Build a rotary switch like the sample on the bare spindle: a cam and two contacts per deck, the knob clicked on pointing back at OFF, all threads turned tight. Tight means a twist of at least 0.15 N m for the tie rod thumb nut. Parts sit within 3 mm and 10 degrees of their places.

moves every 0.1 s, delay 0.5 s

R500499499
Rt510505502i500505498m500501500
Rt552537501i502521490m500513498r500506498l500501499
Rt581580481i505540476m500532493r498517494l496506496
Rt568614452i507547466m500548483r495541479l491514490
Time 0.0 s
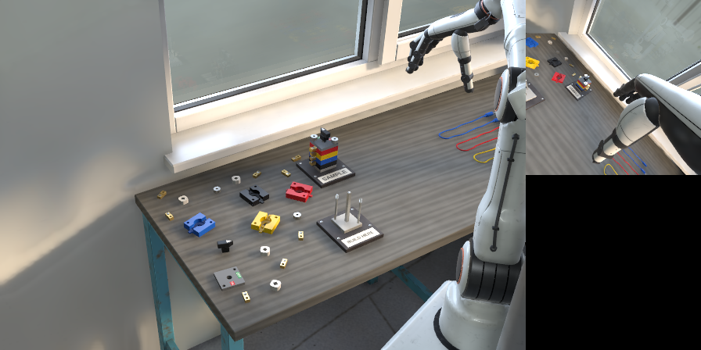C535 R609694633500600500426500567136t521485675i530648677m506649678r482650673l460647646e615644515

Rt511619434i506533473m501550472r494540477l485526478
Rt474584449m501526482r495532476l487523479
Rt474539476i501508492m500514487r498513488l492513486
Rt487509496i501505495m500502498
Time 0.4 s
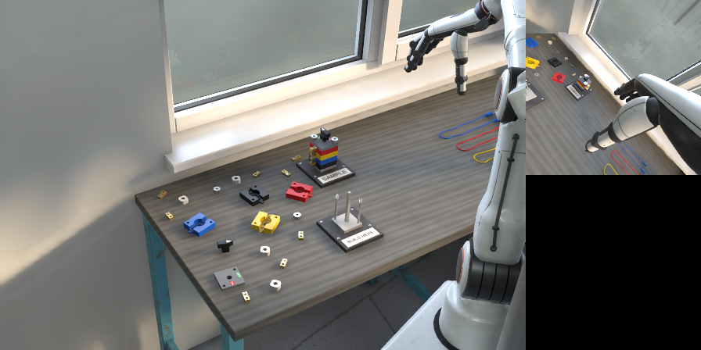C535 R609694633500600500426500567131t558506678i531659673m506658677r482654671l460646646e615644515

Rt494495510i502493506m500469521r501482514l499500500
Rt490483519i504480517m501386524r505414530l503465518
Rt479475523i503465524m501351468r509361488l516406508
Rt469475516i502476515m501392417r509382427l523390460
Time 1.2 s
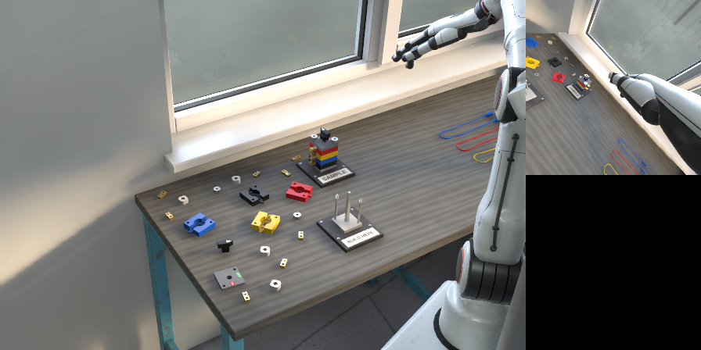C535 R609694633500600500426500567002t575633623i541684657m507629679r479641671l448645644e615644515

R494500500500503500500t500498500l500500497
R486500501500507500500t499499500
R473503501499513501500l500500499
R462507502499520501500
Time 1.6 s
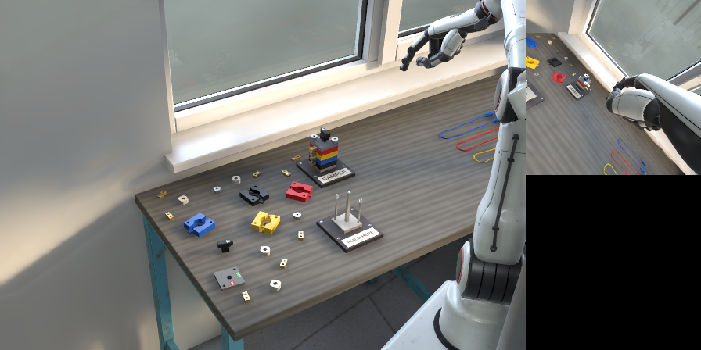C535 R609694633500600501426500567000t547613634i541659671m508556593r486553584l469553581e615644515

R454513503500524501500
R454519503500523501500
R455523502500523501500
R459523502501521501500
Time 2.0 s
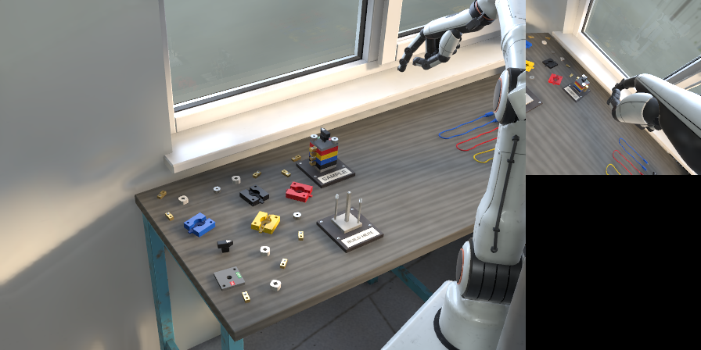C535 R605695634500600500431500572000t547611634i541656673m508557591r486554584l469553578e614644514

R461521502502520501500
R461521503502520501500
R461521503501520502500
R461523502501520502500
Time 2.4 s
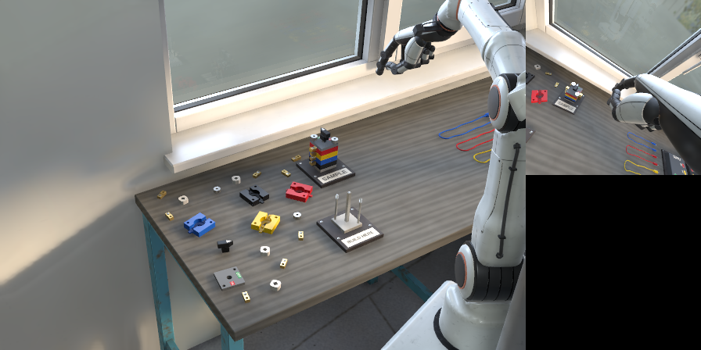C535 R586702635497600497460502591000t547611634i541656673m508557591r486554584l469553577e610643507

R460524502501521501500
R458524502501522501500
R456525503501522501500
R455526503501523501500
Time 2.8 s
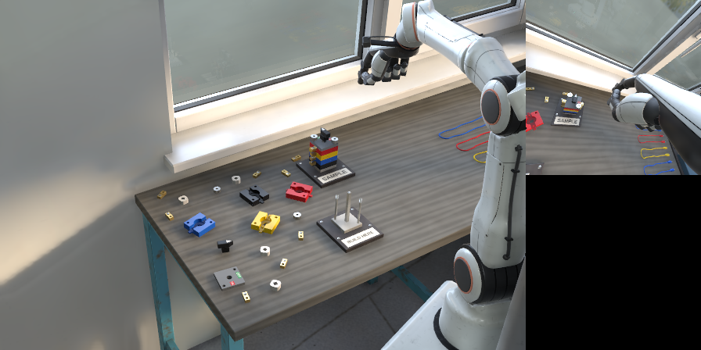C535 R569711637495600499490501599000t547611634i541656673m508557591r486554584l469553577e607642505

R455526503501523501500
R456525503501523501500
R456526503501523502500
R457527503501522502500
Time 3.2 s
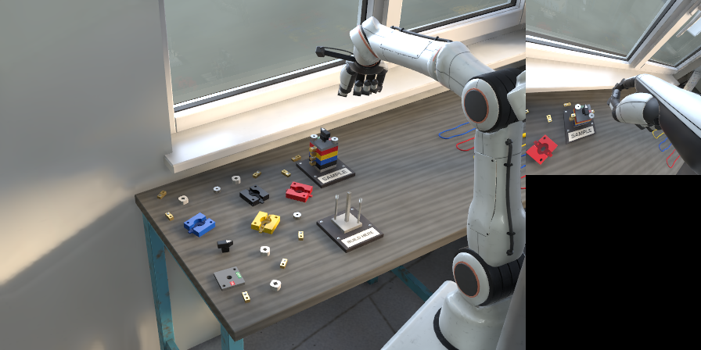C535 R552722639492600501522501597000t547611634i541656673m508557591r486554584l469553577e601644512

R457528502501522501500
R461530502501520501500
R466532502501517501500
R474530502501513501500
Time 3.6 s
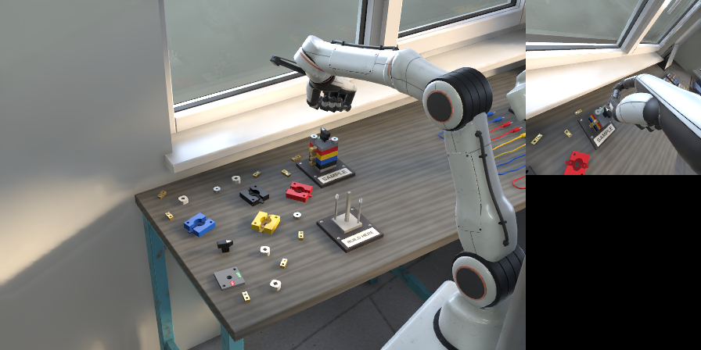C535 R532733641491599505555500584000t547611634i541656673m508557591r486554584l469553577e587650524

R481525501501510501500
R489517500500506501500
R496511500
R499505500
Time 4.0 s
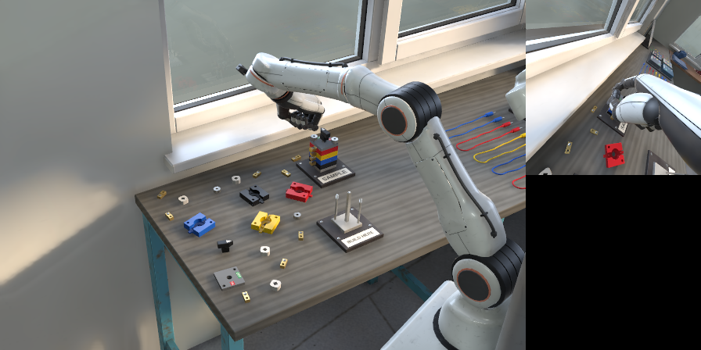C535 R514746642492599510579500562000t547611634i541656673m508557591r486554584l469553577e569665536

hold
R501500500
hold
hold
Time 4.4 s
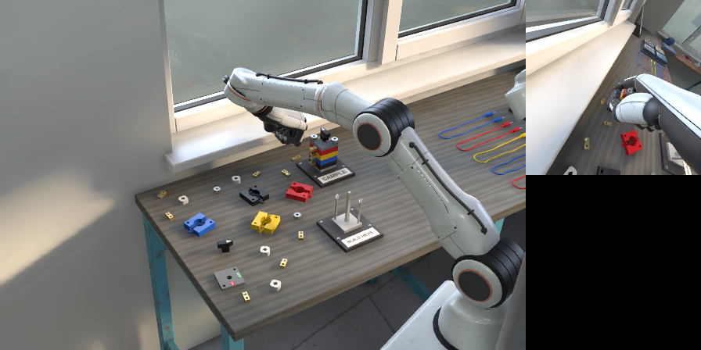C535 R507756643493599512586500550000t547611634i541656673m508557591r486554584l469553577e558677542

hold
hold
hold
R501498499
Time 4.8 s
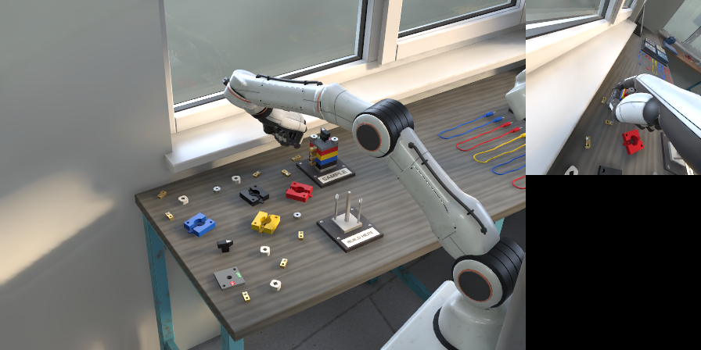C535 R507757643493599511586501551000t547611634i541656673m508557591r486554584l469553577e558678543

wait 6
R501504501
R500510502501500500500
R498519504
R497524505
R498525505
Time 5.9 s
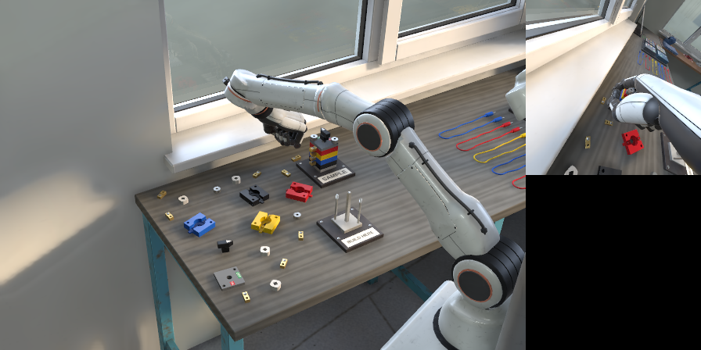C535 R507757643492599511586501551000t547611634i541656673m508557591r486554584l469553577e558678543

R500520502
R501514500
R501508500
hold
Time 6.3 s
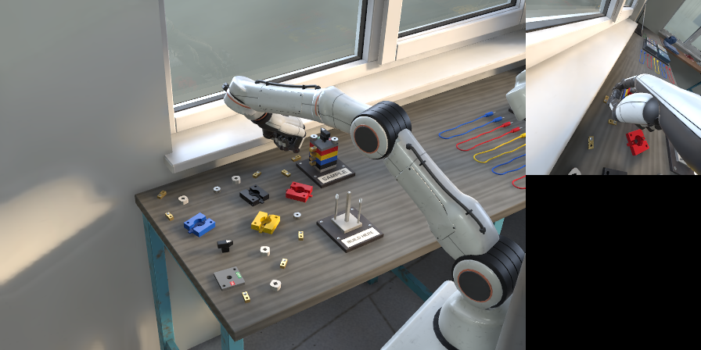C535 R506763645493599512586500551000t547611634i541656673m508557591r486554584l469553577e557680544

hold
hold
R500500499
R500501499
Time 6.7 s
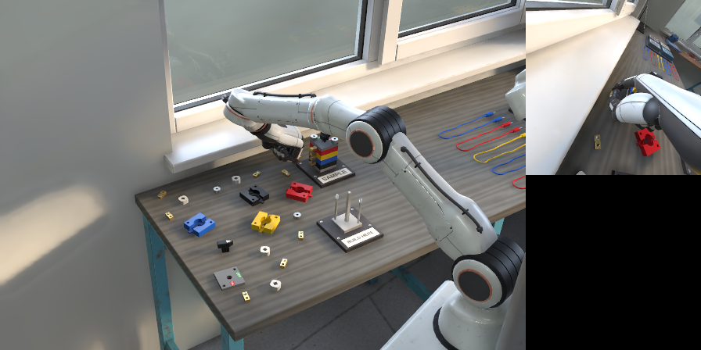C535 R505771646493599512586500551000t547611634i541656673m508557591r486554584l469553577e555684546

hold
R501501500
R501502500
hold
R501501499
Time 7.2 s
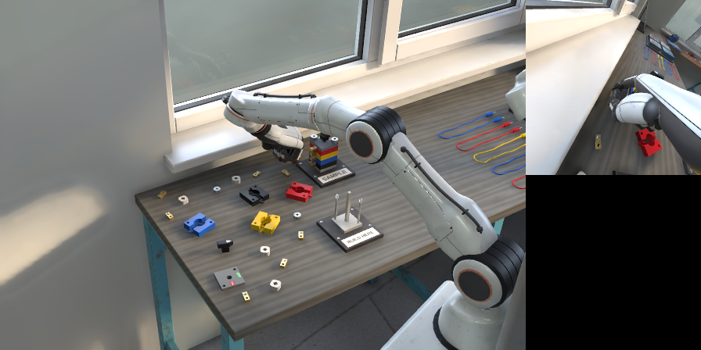C535 R505772646493599512586500551000t547611634i541656673m508557591r486554584l469553577e555684546

R501501499
hold
R501501499
R501502500
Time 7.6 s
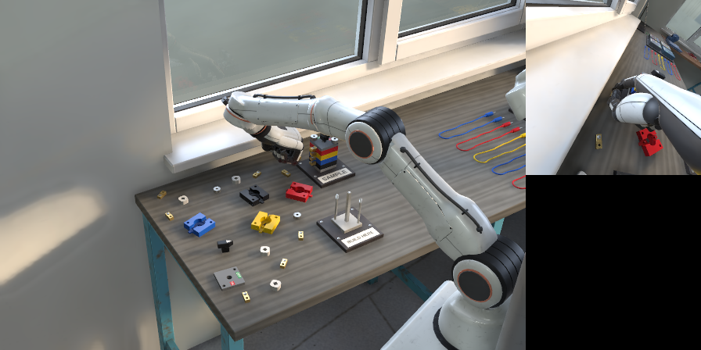C535 R505773646493599512586500551000t547611634i541656673m508557591r486554584l469553577e555685546

R501502500i499500499
R501499499
Ri499499500
hold
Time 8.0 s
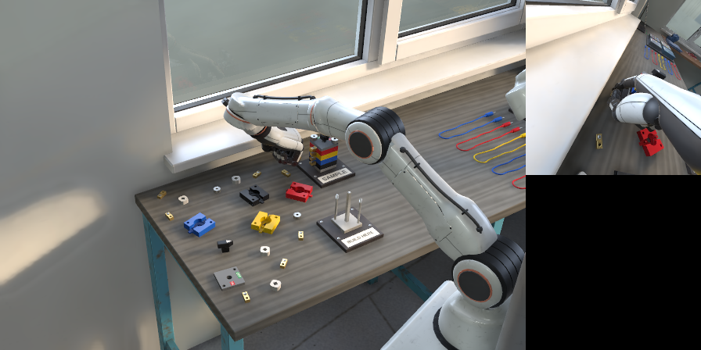C535 R505773646493599512586500551000t547611634i541657673m508557591r486554584l469553577e555685546

hold
hold
Ri500498501
hold
